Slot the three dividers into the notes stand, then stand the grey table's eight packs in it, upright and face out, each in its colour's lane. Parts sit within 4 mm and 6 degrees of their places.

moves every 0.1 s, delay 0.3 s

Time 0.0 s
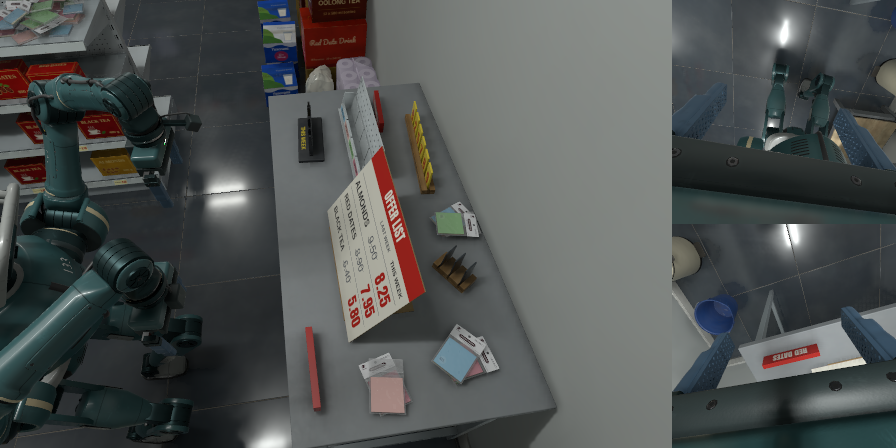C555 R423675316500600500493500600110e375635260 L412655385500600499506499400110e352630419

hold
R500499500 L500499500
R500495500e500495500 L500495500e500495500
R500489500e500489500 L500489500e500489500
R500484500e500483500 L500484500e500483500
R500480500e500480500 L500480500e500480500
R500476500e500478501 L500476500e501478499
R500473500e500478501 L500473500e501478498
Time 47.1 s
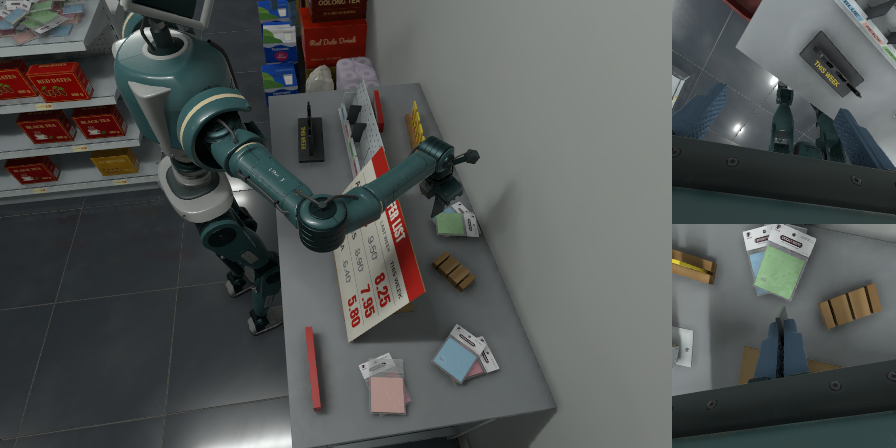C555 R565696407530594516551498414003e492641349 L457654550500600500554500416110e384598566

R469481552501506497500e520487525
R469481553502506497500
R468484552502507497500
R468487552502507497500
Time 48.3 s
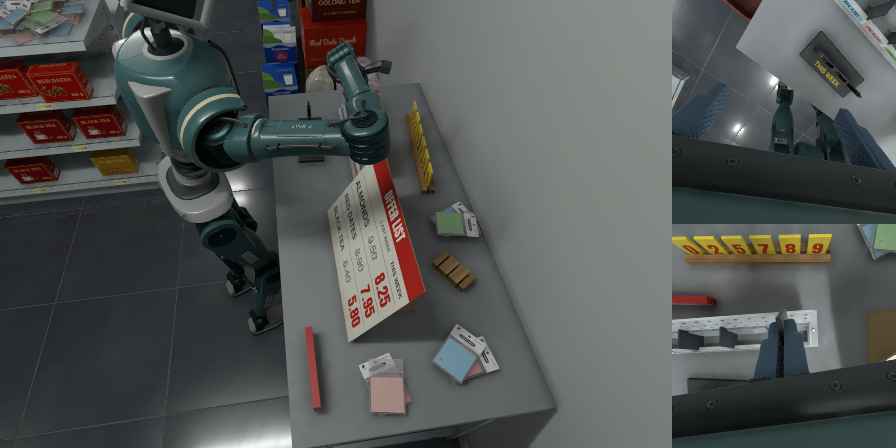C555 R526682471547588511526499403003e514626391 L457654551500600500554500416110e384598566

R490533507501504498500e502515522
R492529505501503498500e501511518
R494521504501502499500e500510513
R496513502
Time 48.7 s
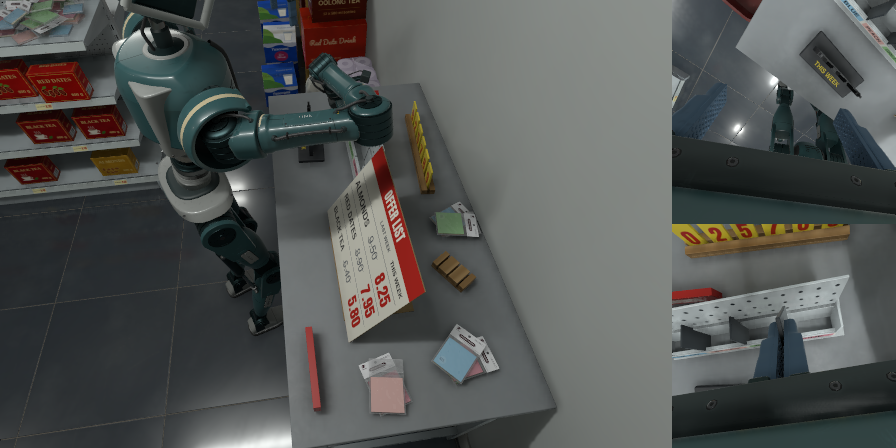C555 R518694479551586509518500402003e516632407 L457654550500600500554500416110e384598566

R499506500
hold
R500500500
hold
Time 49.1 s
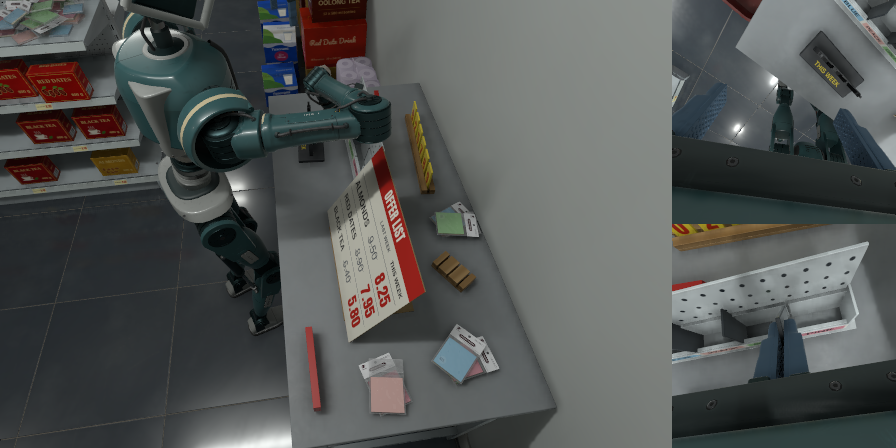C555 R515706481553584508514501401003e516637412 L457654551500600500554500416110e384598566

R500500500
R503501500499500503500
R506501500499500507500
R509502501499501513500
R512502502498500517500
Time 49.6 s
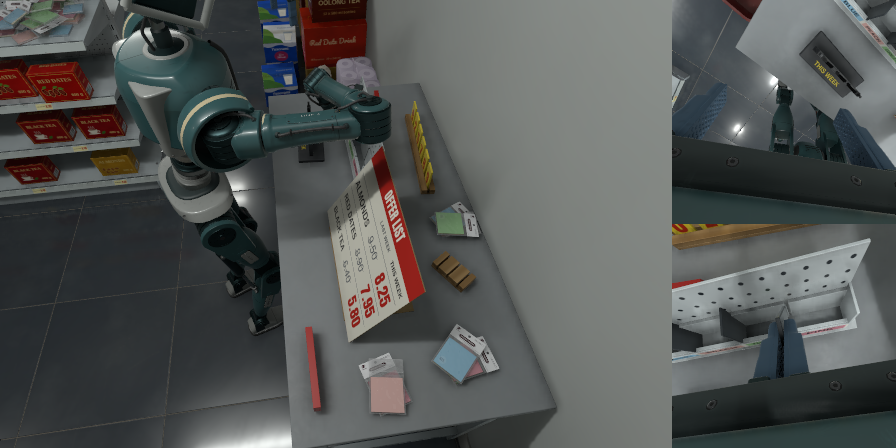C555 R515706481553584508514501401003e517637412 L457654550500600500554500416110e384598566

R515503502497500521500
R516503502497500522500
R514502502498500520500
R511501502499500516500
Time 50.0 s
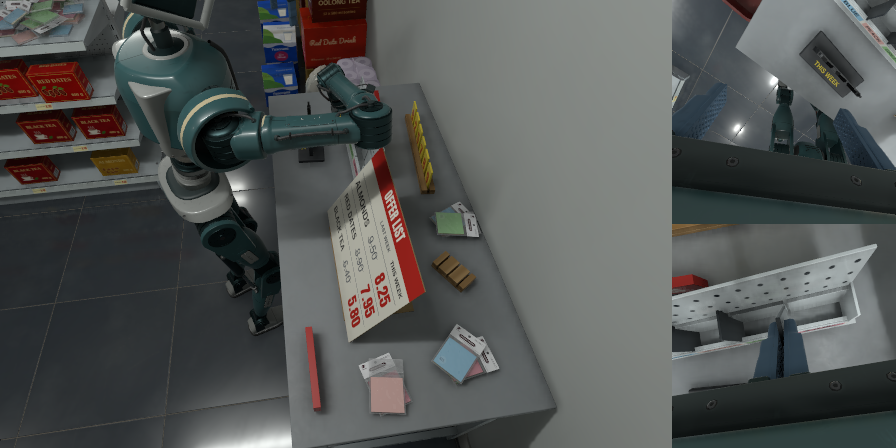C555 R518707482541591506513501401003e517637408 L457654550500600500554500416110e384598566

R507502501499500510500
R504505500499500505500
R501506500
R499507500
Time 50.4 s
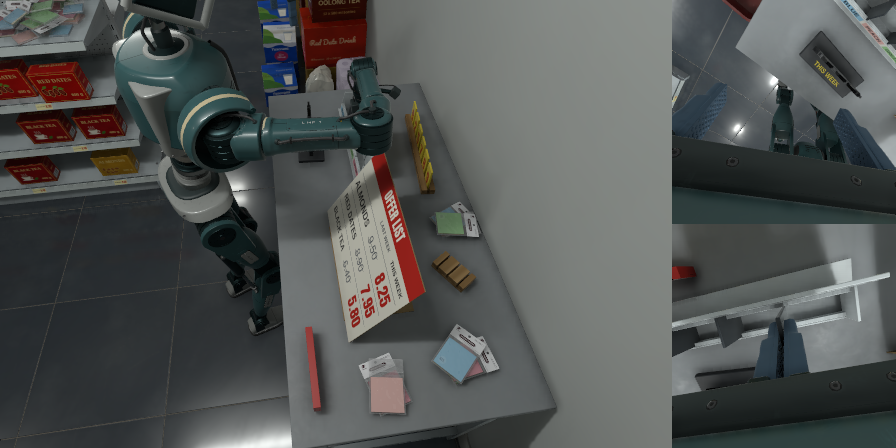C555 R524708482513599503513501401003e517640407 L458654550500600500554500416110e384598566

R498508500
R498508500
R499507500
R499505500
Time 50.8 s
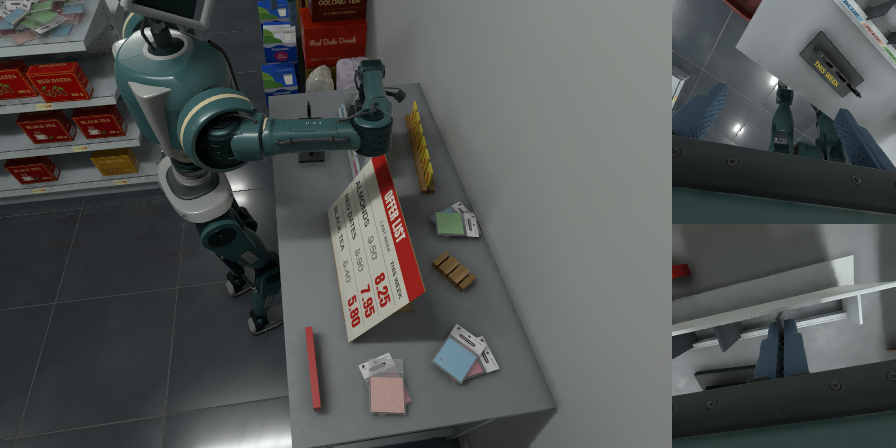C555 R525710482506600502513501401003e517642408 L457654550500600500554500416110e384598566

hold
hold
R500500501
R500500501500500501500
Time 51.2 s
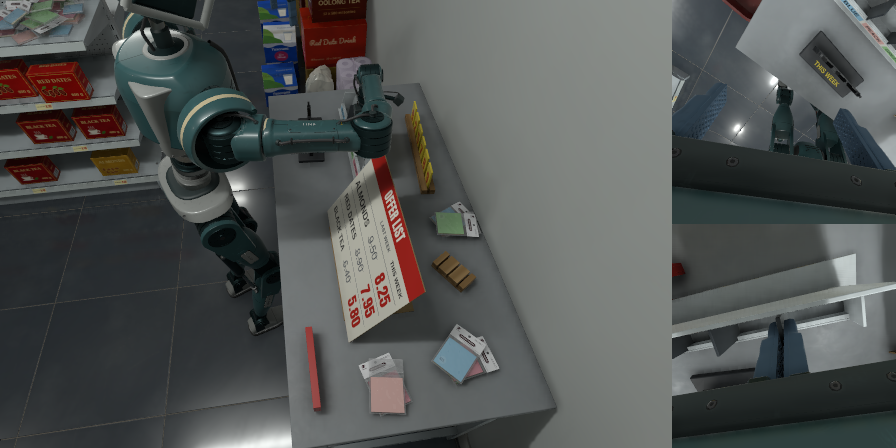C555 R525713482506600501513500401003e517643408 L457654550500600500554500416110e384598566

hold
hold
R499505500
R499510500
R498514500
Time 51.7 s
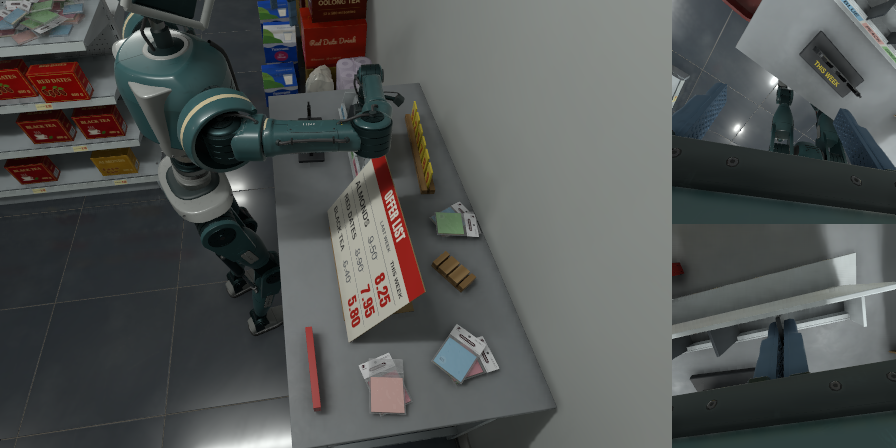C555 R525713482506600501513500401003e517643408 L457654550500600500554500416110e384598566

R498516501
R497516500
R497515500
R496514500
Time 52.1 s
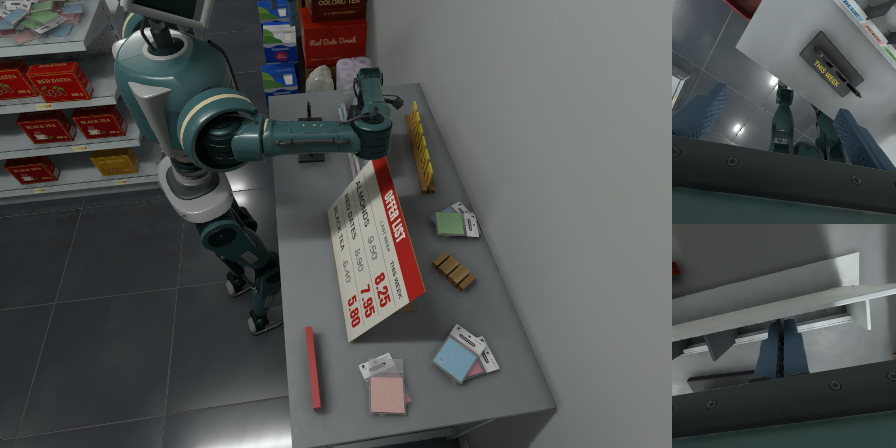C555 R524717482505600501513501401003e517645408 L457654550500600500554500416110e384598566

R496513500e500501505
R497510501e500500504
R498507501e500502503
R498504501e499504500
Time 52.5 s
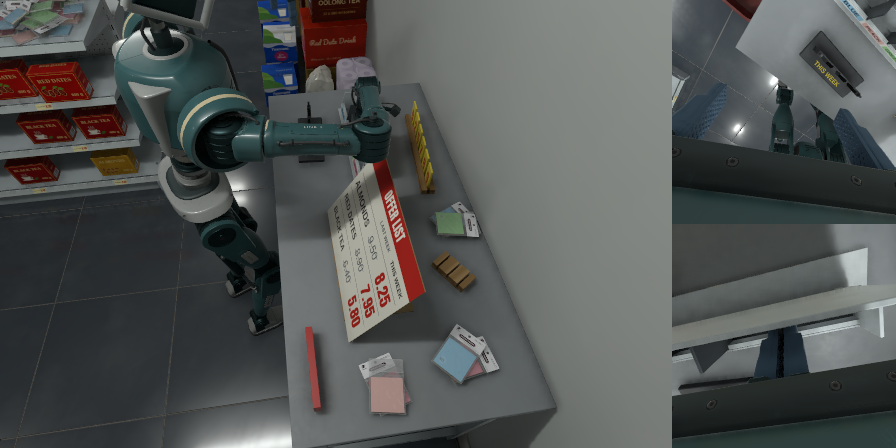C555 R523723482505600501513500401003e517648409 L457654550500600500554500416110e384598566

Le500498501
hold
hold
R498504501500500500515
